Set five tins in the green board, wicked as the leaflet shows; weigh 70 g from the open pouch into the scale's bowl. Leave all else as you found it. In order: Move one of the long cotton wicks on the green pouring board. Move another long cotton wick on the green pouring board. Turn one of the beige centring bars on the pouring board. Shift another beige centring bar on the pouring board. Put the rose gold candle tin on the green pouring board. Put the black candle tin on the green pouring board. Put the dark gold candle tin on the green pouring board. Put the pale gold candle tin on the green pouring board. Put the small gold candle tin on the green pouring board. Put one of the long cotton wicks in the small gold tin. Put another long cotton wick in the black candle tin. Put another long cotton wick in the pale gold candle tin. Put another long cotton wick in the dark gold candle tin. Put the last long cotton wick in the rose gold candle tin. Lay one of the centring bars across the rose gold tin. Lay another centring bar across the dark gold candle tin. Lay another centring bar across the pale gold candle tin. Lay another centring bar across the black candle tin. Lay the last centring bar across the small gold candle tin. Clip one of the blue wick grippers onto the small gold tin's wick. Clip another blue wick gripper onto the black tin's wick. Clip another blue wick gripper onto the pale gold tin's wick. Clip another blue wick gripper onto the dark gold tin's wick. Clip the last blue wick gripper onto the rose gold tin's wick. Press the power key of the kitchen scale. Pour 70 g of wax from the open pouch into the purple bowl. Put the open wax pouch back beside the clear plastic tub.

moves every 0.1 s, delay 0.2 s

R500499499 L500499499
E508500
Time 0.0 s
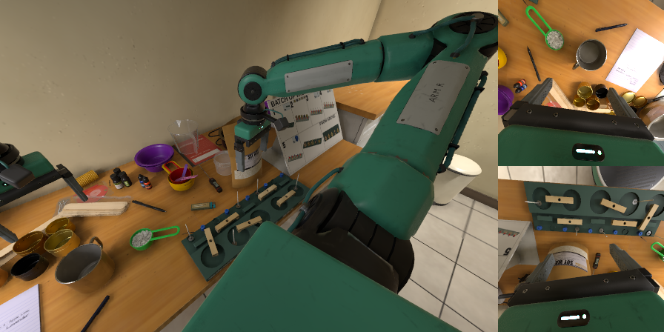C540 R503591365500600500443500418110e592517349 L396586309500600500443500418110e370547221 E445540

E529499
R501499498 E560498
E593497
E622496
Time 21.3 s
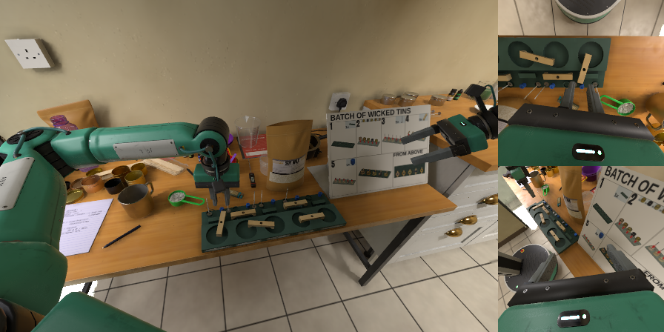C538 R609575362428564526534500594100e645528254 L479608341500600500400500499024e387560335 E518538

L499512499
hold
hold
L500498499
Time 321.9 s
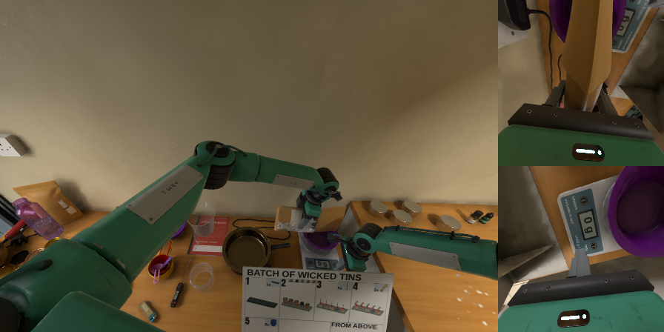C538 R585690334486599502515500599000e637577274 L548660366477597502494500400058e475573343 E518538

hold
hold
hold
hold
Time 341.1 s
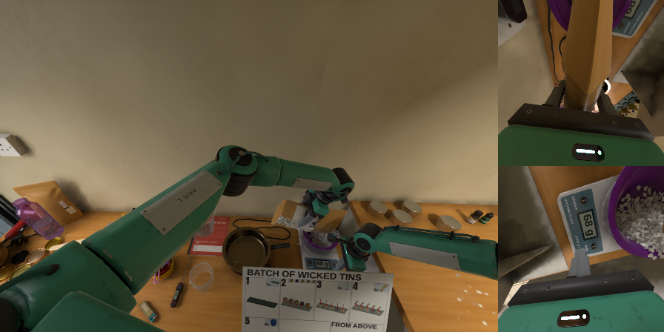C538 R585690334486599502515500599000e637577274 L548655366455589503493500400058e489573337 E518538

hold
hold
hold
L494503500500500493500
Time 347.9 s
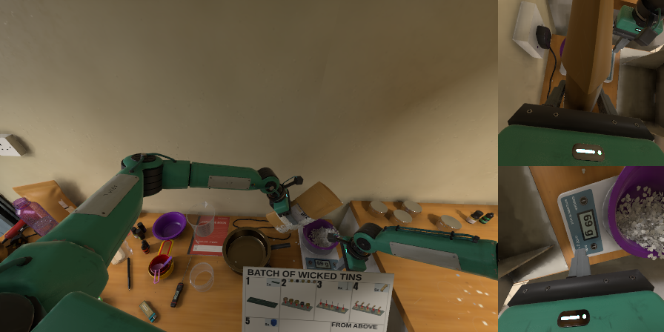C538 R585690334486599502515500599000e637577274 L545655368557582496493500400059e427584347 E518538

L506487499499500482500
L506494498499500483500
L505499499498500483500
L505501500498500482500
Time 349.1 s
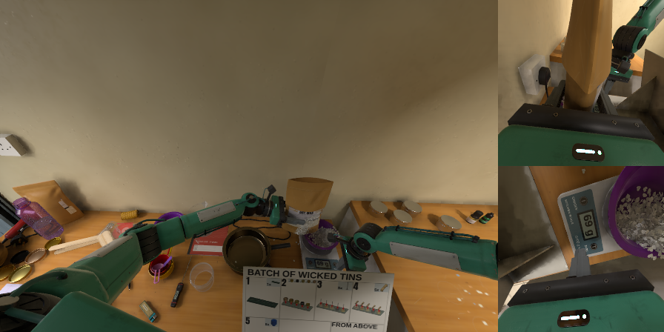C538 R585690334486599502515500599000e637577274 L553656368599516493493500400059e424632318 E518538

hold
hold
hold
hold
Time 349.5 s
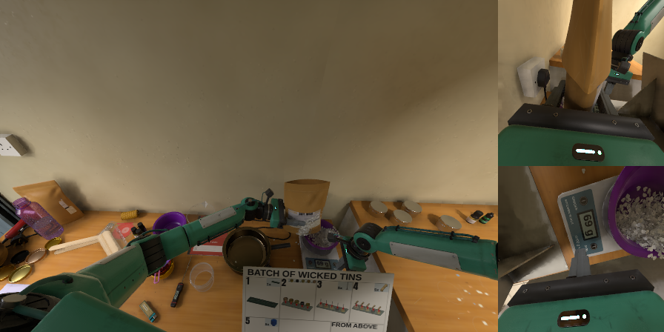C538 R585690334486599502515500599000e637577274 L553656368599512494493500400058e425634316 E518538

L501498499
R500499499
L501498499
hold
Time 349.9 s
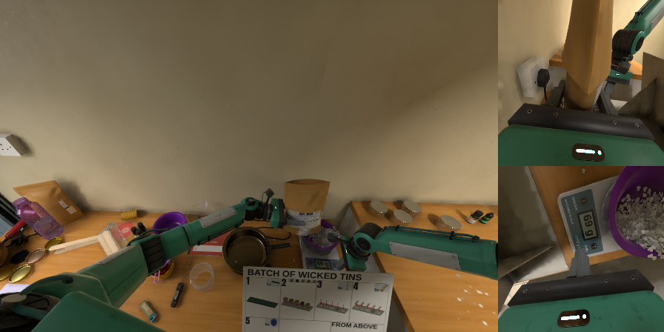C538 R585690334486599502515500599000e637577274 L554656368599512493493500400059e425634316 E518538

hold
hold
hold
hold
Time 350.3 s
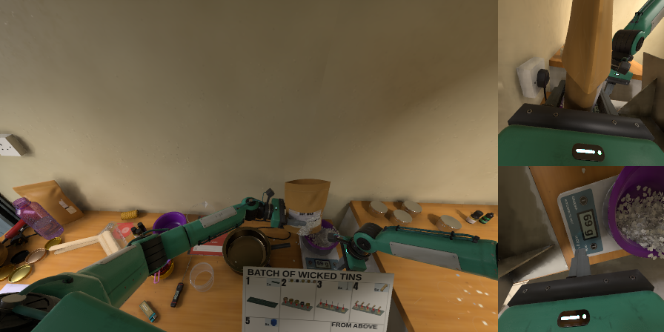C538 R585690334486599502515500599000e637577274 L554656368599512493493500400059e425634317 E518538

hold
hold
hold
hold
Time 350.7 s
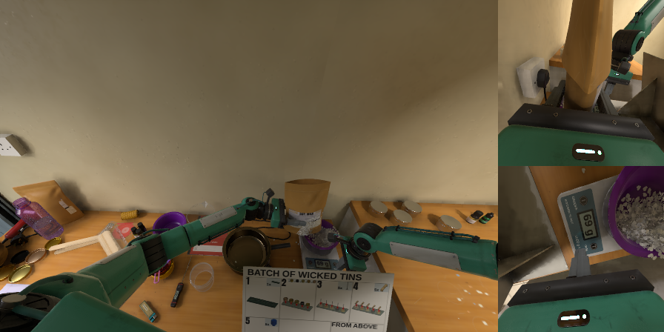C538 R585690334486599502515500599000e637577274 L554656368599512493493500400058e425634317 E518538

hold
hold
hold
hold
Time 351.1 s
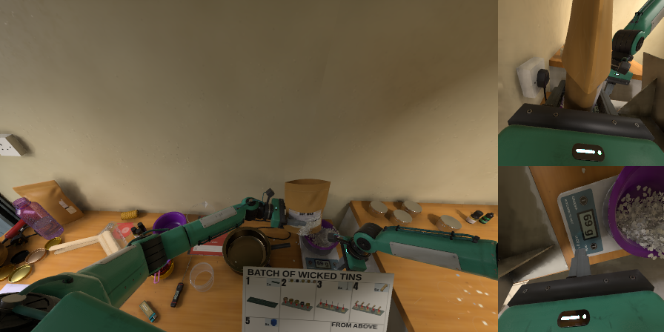C538 R585690334486599502515500599000e637577274 L554656368599512493493500400058e425634317 E518538

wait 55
L490497497
L480496496
L468495496500499500500
L460494495
L452492493500500500500
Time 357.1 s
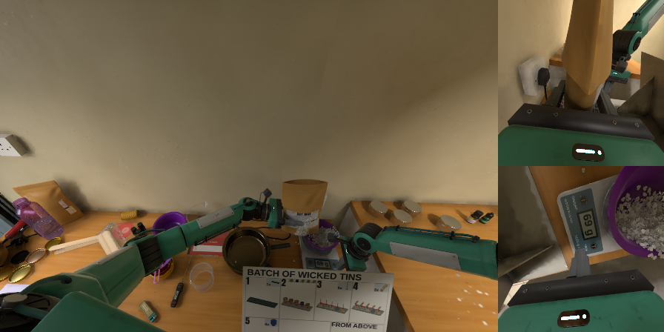C538 R585690334486599502515500599000e637577274 L548656367599513494494500400058e418634315 E518538

L448491490500500500500e455489489
L446490488
R500497499 L446490487500500500500
R499488499 L446491487500499501500
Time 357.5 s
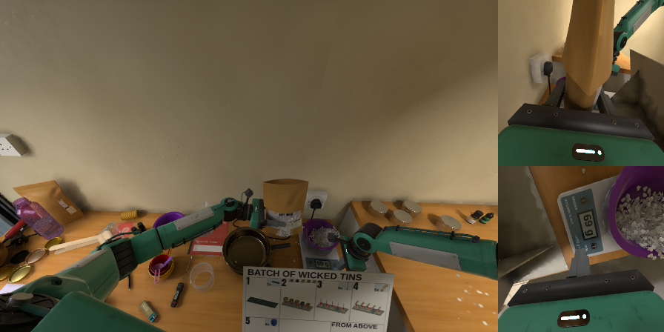C538 R585690334486599502515500599000e637577274 L528653364599514495495500400058e398629309 E518538

R499478499 L448493487
R499466499e505480498 L448494486
R500459498 L448495485500500500500
R501455498 L447496483
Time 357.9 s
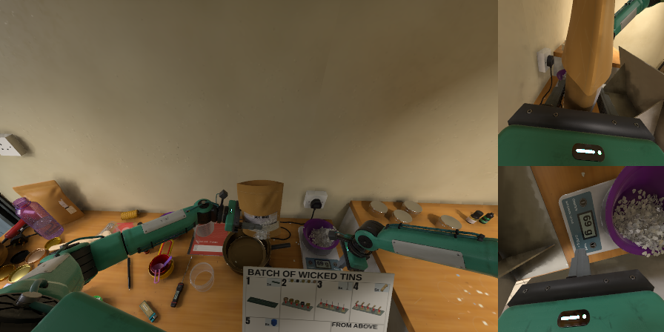C538 R585684334486599502515500599000e639572273 L506650359599516496496500400058e380623300 E518538

R501455499 L449498480500499500500
R501455500e506477493 L454499474
R502455499e505475493 L458500468500500501500e485488483
R502455498e505477492 L464500462500500501500e471471474
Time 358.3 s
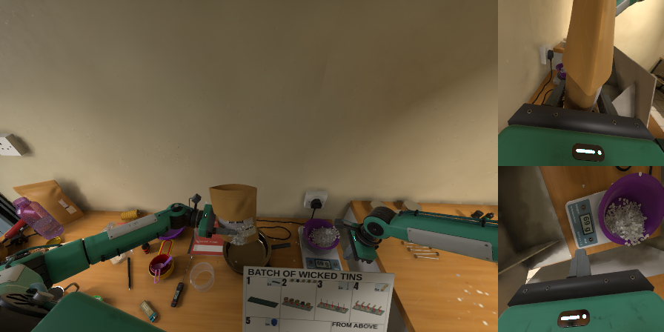C538 R586668334486599503515499599000e643564270 L487649353599516497497500400058e368616291 E518538

R501456497e505480491 L471501457e473467476
R502455497e504479491 L478502452500499500500
R504455495 L483504448500500500500
R509456495500500504500 L486504446500500501500
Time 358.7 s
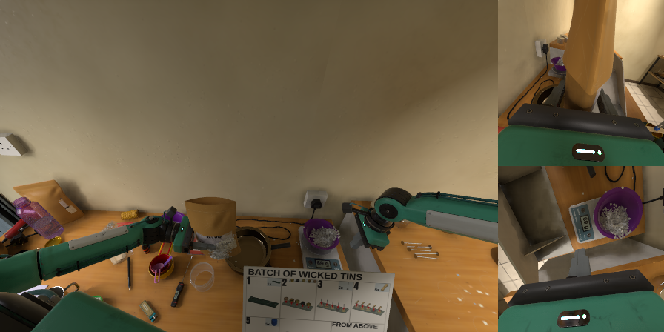C538 R586647334486599503515499599000e646552264 L470650335598518498498500400059e353600277 E518538

R513457494501500509500 L487506446
R517459492502500513500 L490514449500500500500
R520460490502500514500 L492524454500500500500
R522463488502500514500e514501463 L495537468e504521480
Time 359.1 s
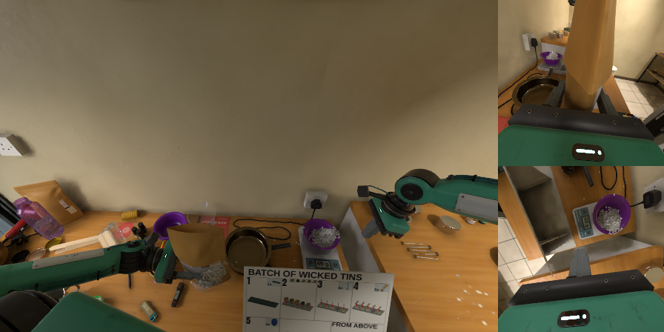C538 R590628332478597504516500599000e652549252 L464653314598519499499500400059e348591267 E518538

R522466488502500514500e511501465 L497546481e510533484
R518472491501500512500 L500544491e513536488
R512480494501500509500 L501536497e513530492
R506489496 L502526500e511522496
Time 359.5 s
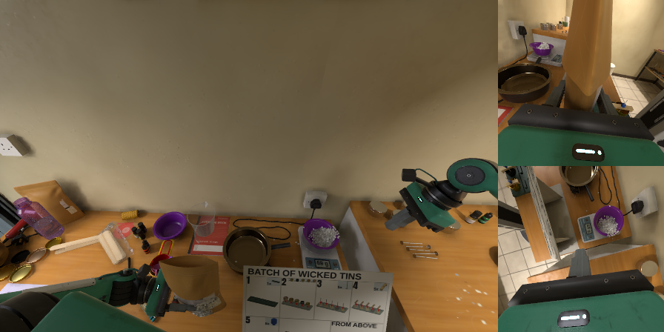C538 R598615329461592507516500599000e656549241 L462667303598519499499500400059e349599261 E518538

R502496497 L502518500e508516498
L501513499e506512499
L500512498e505510499
L500511499
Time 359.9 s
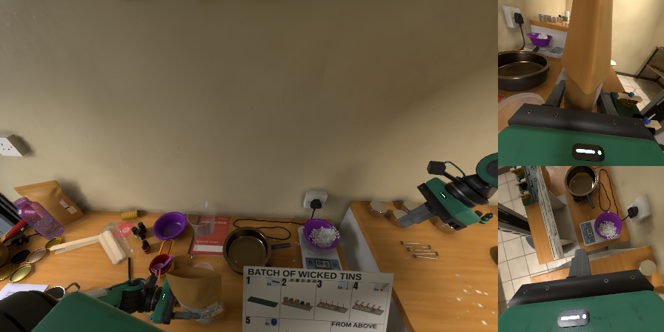C538 R601609327453588507516500599000e657549235 L463680302598519499499500400058e354610258 E518538

L501510499
hold
L500501499
hold
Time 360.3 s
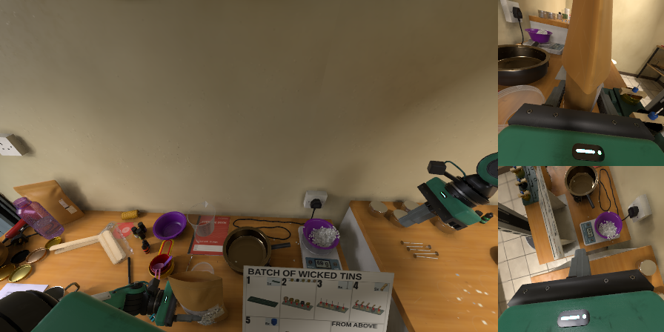C538 R601609327454588507516500599000e658549235 L463685302598519499499500400058e356613257 E518538

hold
hold
hold
hold
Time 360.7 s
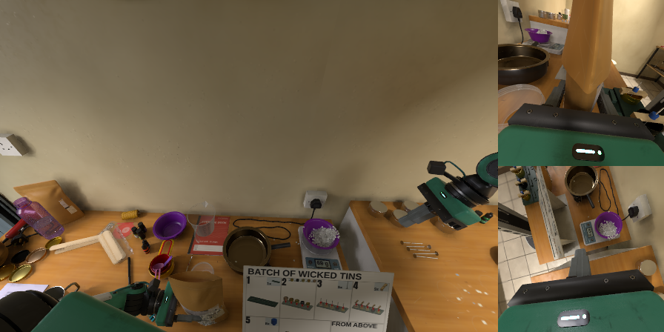C538 R601609327454588507516500599000e657549236 L463685302598519499499500400058e356613257 E518538

hold
hold
hold
hold
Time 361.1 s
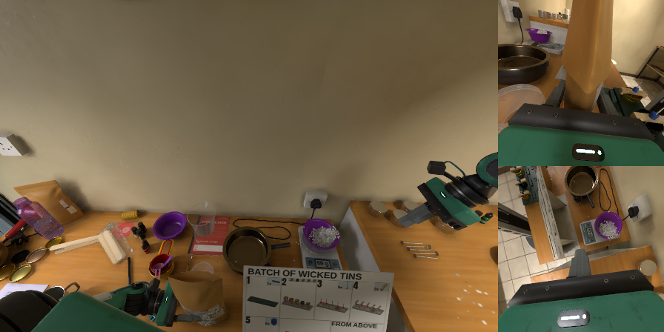C538 R601609327454588507516500599000e657549236 L463685302598519499499500400058e356613257 E518538

hold
hold
hold
hold
hold
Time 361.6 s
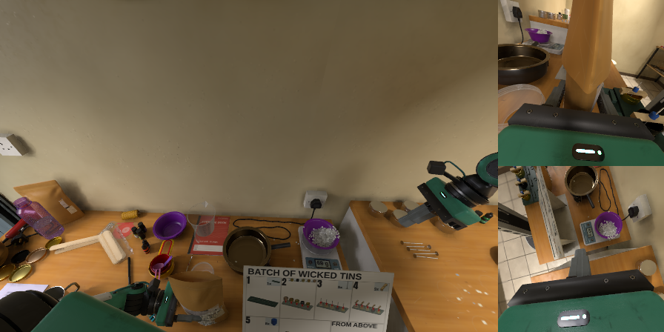C538 R601609327454588507516500599000e657549236 L463685302598519499499500400058e356613257 E518538

hold
hold
hold
hold
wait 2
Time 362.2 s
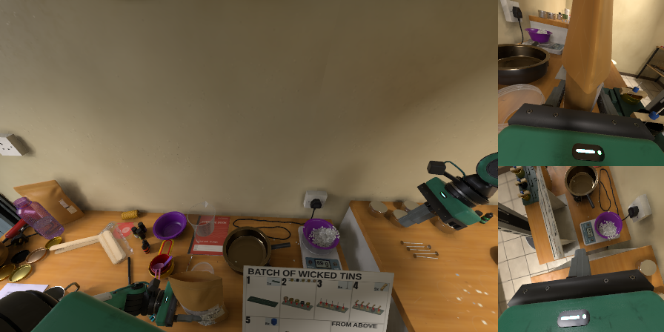C538 R601609327454588507516500599000e657549236 L463685302598519499499500400058e356613257 E518538

hold
hold
hold
hold
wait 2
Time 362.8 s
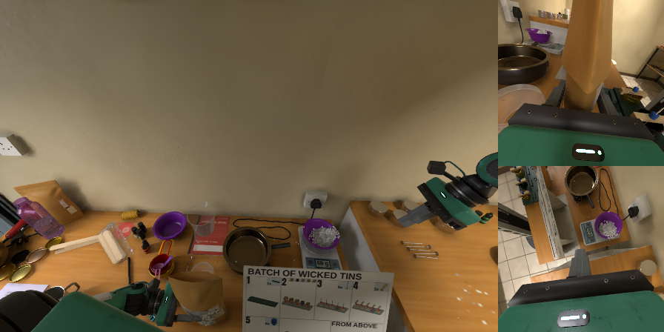C538 R601609327454588507516500599000e657549236 L463685302598519499499500400058e356613257 E518538

hold
hold
hold
hold
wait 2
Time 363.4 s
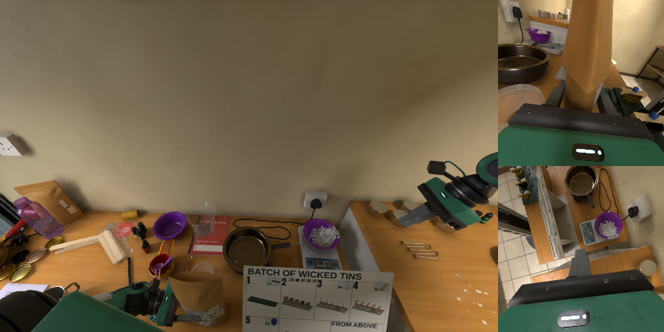C538 R601609327454588507516500599000e657549236 L463685302598519499499500400058e356613257 E518538

hold
hold
hold
hold
hold
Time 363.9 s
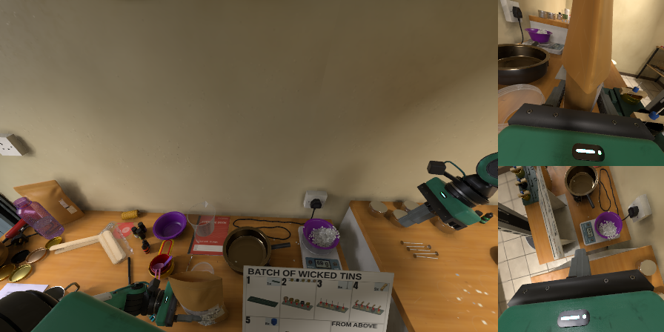C538 R601609327454588507516500599000e657549236 L463685302598519499499500400058e356613257 E518538

hold
hold
L500502499501500500538
hold
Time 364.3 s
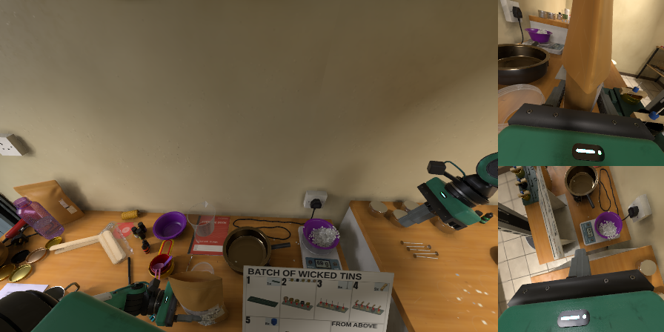C538 R601609327454588507516500599000e657549236 L463685302598519499499500400058e356613257 E518538

hold
hold
hold
L498499500500500501500
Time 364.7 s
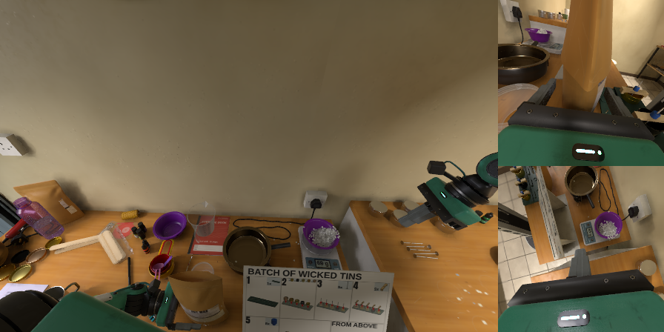C538 R601609327454588507516500599000e657549235 L463685302598519499499500400096e356613257 E518538

L491496500500500502500
L482491500500500503500
L474488499500500504500
L469486499500500505500
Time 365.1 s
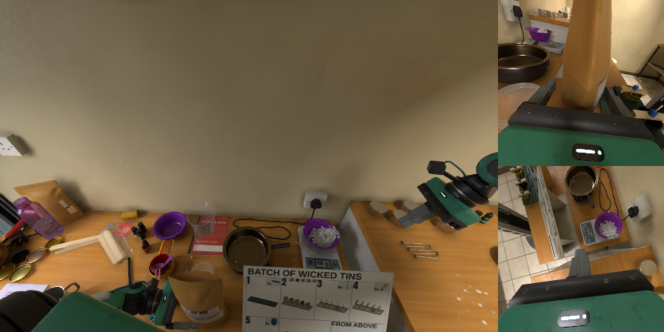C538 R601609327454588507516500599000e657549235 L461684302598521499499500400096e355612257 E518538

L466487499500500506500
L464488500500500506500
L464489501500500506500
L467488501500500505500e490460514
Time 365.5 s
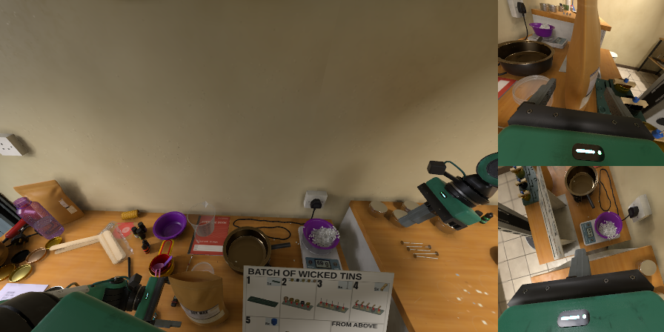C538 R601609327453588507516500599000e658549235 L447679302596529499499500400096e349598259 E518538

L475487499500500504500e493463516
L481487498500500503500e496466519
L484487498500500502500e499466526
L491486498501501500500e498483503
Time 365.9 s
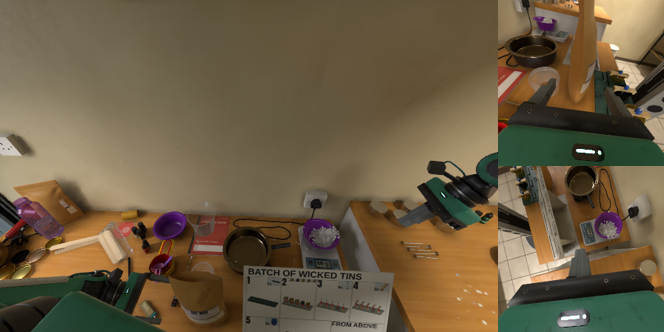C538 R601609327454588507516500599000e658549235 L435674302593536499499500400096e345581265 E518538

L495487499e495514449
R500499498 L492488499500500501500e498531425
L490490498500499503500e503527436
L492490499e505518457
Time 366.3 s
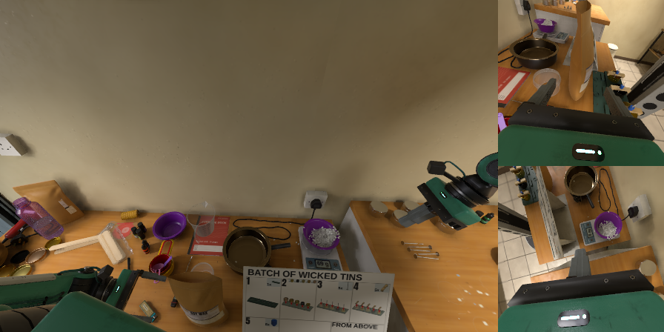C538 R601609327453588507516500599000e658549235 L430669302593537498498500400096e343579252 E518538

L494490501500500501500e505513469
L492487502500500501500e506511471
L490484501500500502500e507510470
L493488499e505506481
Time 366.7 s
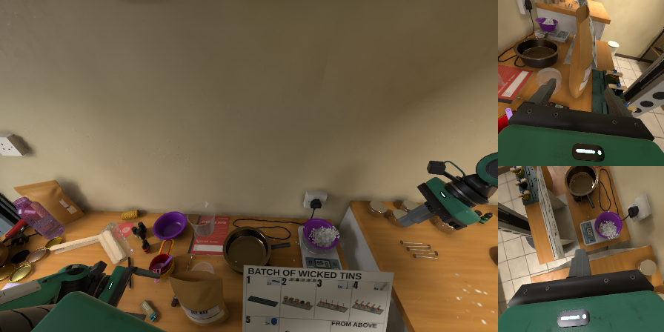C538 R602609327453588507516500599000e658549236 L427664303592540499499500400096e345585237 E518538

L498495498
hold
hold
hold
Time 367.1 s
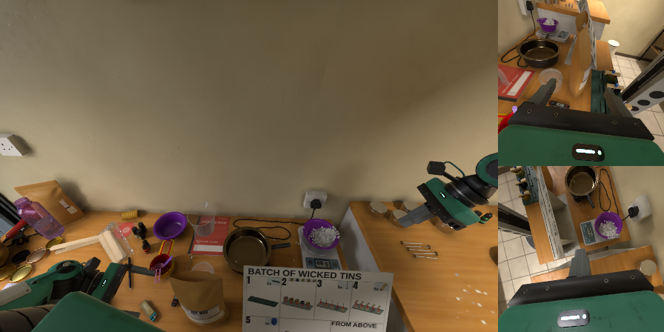C538 R602609327454588507516500599000e658549236 L425662303591541499498500400096e347587232 E518538

hold
L500500498
hold
hold
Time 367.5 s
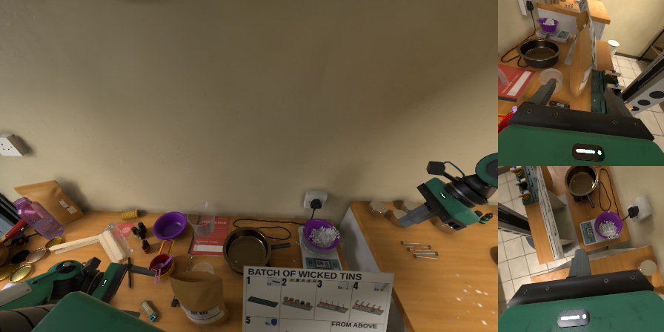C538 R602609327454588507516500599000e658549236 L425662303591541499498500400096e347587232 E518538

hold
hold
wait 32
E505506
E521527
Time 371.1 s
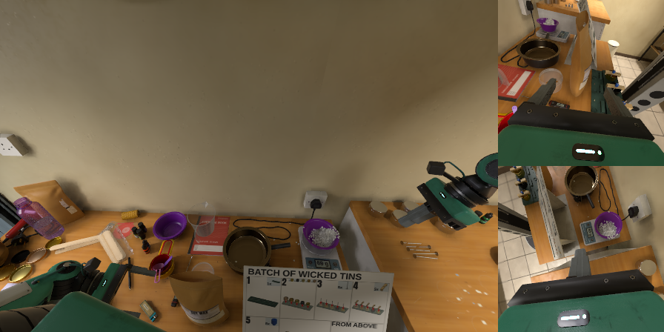C538 R602609327454588507516500599000e658549236 L425662303591541499498500400096e347587232 E518538

E545557
E566584
E575596
E567586
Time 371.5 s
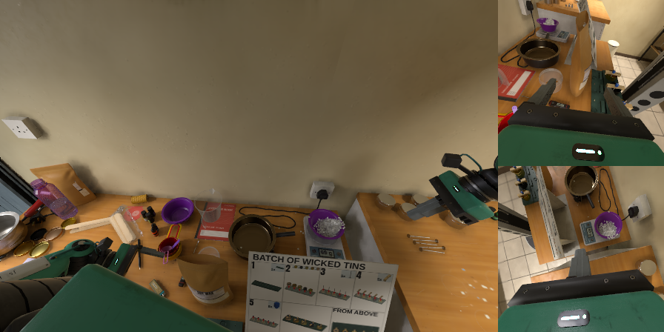C546 R611607317455588512526500597000e657547220 L433659312591541489488500401096e348584249 E524546

E545557
hold
hold
hold
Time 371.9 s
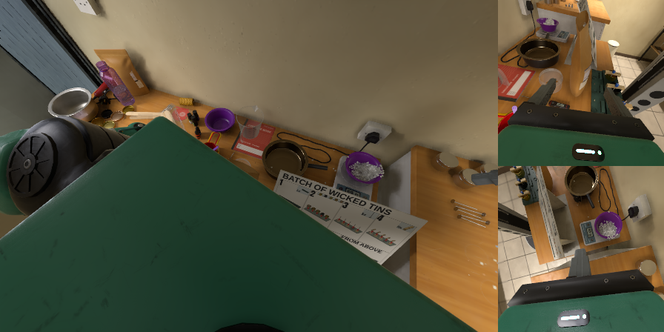C565 R630601290459588524550500586000e650541185 L457653331585541466462500407096e359578293 E539565

hold
hold
hold
hold
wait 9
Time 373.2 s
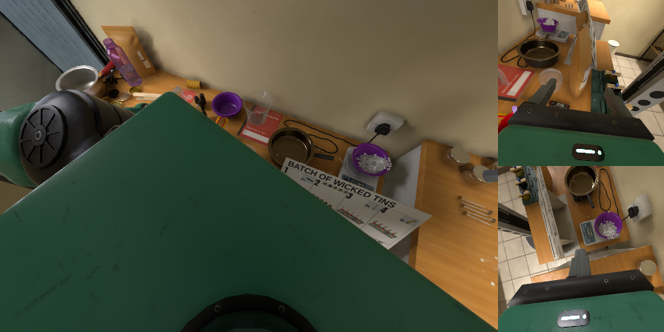C566 R631600288460588524552500585000e649540182 L459653332584541464461500408096e360578296 E540566

hold
hold
hold
hold
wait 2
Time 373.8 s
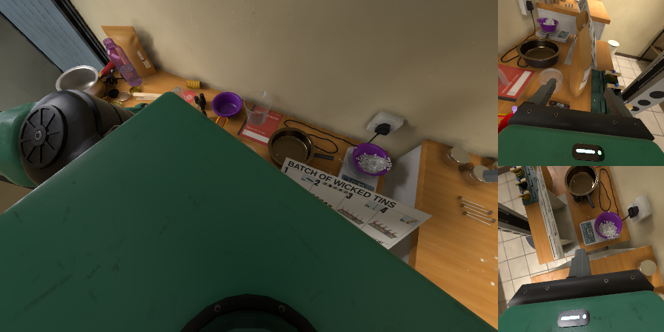C566 R631600288460588524552500585000e649540182 L459653332584541464461500408096e360578296 E540566

hold
hold
hold
hold
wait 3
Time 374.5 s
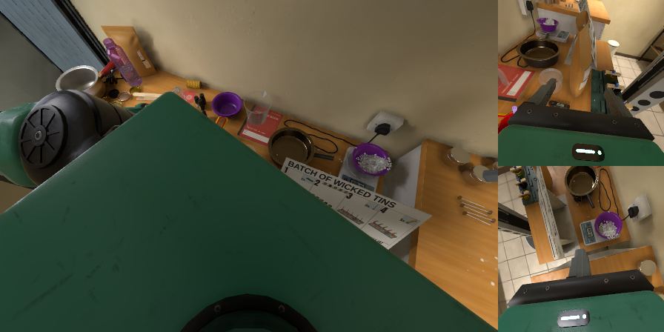C566 R631600288460588524552500585000e649540182 L459653332584541464461500408096e360578296 E540566

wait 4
R499499499500500500540
R499499499500500500540
R500499499500500500540
R500499499500500500540
R500499499500500500540
R499500499500500500540
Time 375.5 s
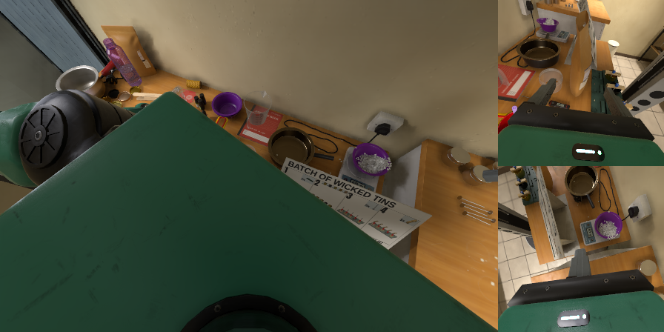C566 R631600288460588524552500585000e649540182 L459653332584541464461500408096e360578296 E540566

R499500499500500500540
R499499498500500500528
hold
R500499499
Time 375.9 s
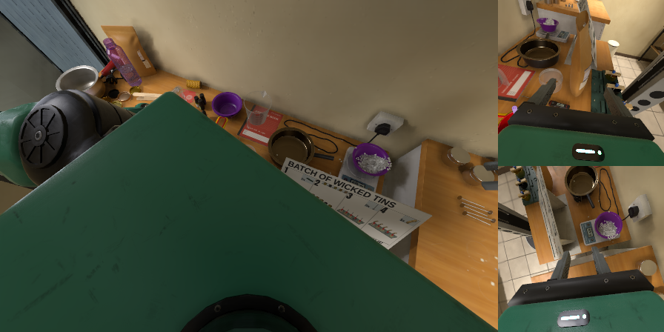C566 R631600288460588524552500585050e649540182 L459653332584541464461500408096e360578296 E540566

hold
hold
hold
hold
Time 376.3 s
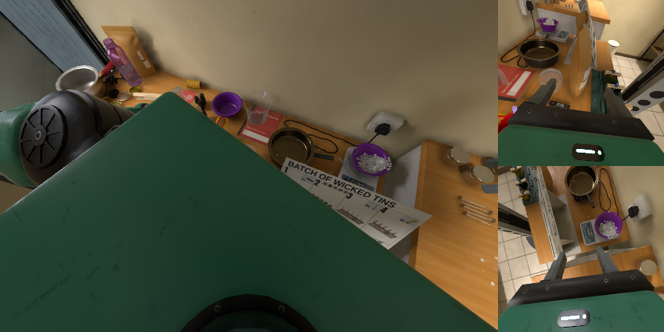C566 R631600288460588524552500585060e649540182 L459653332584541464461500408096e360578296 E540566

hold
hold
hold
hold
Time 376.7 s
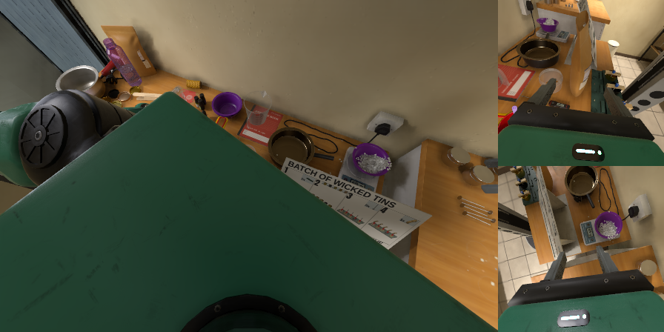C566 R631600288460588524552500585060e649540182 L459653332584541464461500408096e360578296 E540566

hold
hold
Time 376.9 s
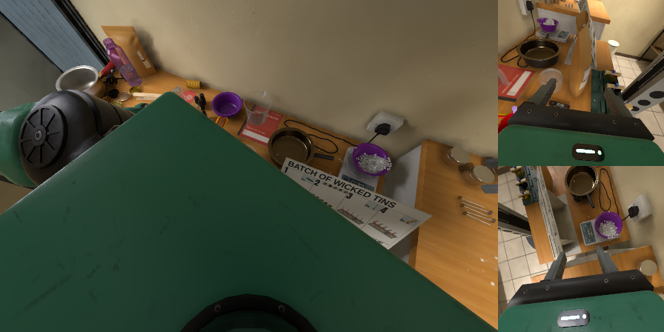C566 R631600288460588524552500585060e649540182 L459653332584541464461500408096e360578296 E540566

hold
hold
hold
hold
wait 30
done
